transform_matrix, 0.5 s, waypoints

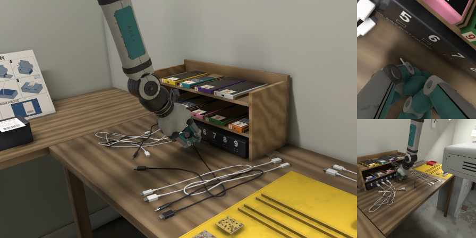R 665 61 29, 59 5 -81, -13 -98 -15, 0, tips 0 -5 143, -21 8 89, 6 8 146, 10 2 116, 10 -8 114. Base. Camera 159 -779 459, 45 82 -34, 86 -50 -7
matrix: 0.799 -0.128 0.587 0.665 -0.192 -0.980 0.048 0.061 0.570 -0.151 -0.808 0.029; gripper: 0.000; thumb: 0.000 -0.005 0.143; index: -0.021 0.008 0.089; middle: 0.006 0.008 0.146; ring: 0.010 0.002 0.116; little: 0.010 -0.008 0.114
base: 0.000 0.000 0.000

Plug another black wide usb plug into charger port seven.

matrix: 0.685 -0.433 0.586 0.678 -0.437 -0.888 -0.146 0.064 0.584 -0.156 -0.797 0.024; thumb: 0.000 -0.004 0.143; index: -0.020 0.007 0.093; middle: 0.004 0.006 0.145; ring: 0.009 -0.011 0.103; little: 0.016 0.005 0.099
